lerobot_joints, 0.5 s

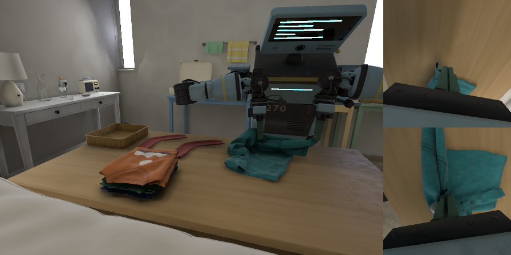R joints 116 40 -79 138 82 -94 7, 371 -118 83, 14 10 -99, 99 -2 13, 6. L joints 124 32 -83 131 86 -92 6, 392 81 104, 15 -8 -99, 99 -3 15, 2. Torso joints 297. Base. Camera 1256 -133 354, -92 -29 -27, -30 95 0
{"right_j1.pos": 116.4, "right_j2.pos": 40.2, "right_j3.pos": -78.6, "right_j4.pos": 138.3, "right_j5.pos": 82.4, "right_j6.pos": -93.8, "right_j7.pos": 7.2, "right_grip.pos": 5, "left_j1.pos": 124.3, "left_j2.pos": 32.1, "left_j3.pos": -82.7, "left_j4.pos": 130.9, "left_j5.pos": 86.0, "left_j6.pos": -92.2, "left_j7.pos": 6.5, "left_grip.pos": 2, "t1.pos": 297.4, "forward.pos": 0.0, "left.pos": 0.0, "turn_left.pos": 0.0}

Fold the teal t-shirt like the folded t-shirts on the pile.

{"right_j1.pos": 116.5, "right_j2.pos": 40.1, "right_j3.pos": -78.5, "right_j4.pos": 138.2, "right_j5.pos": 82.7, "right_j6.pos": -93.9, "right_j7.pos": 7.2, "right_grip.pos": 24, "left_j1.pos": 124.3, "left_j2.pos": 32.1, "left_j3.pos": -82.7, "left_j4.pos": 130.8, "left_j5.pos": 86.0, "left_j6.pos": -92.3, "left_j7.pos": 6.5, "left_grip.pos": 2, "t1.pos": 297.4, "forward.pos": 0.0, "left.pos": -0.1, "turn_left.pos": 0.0}
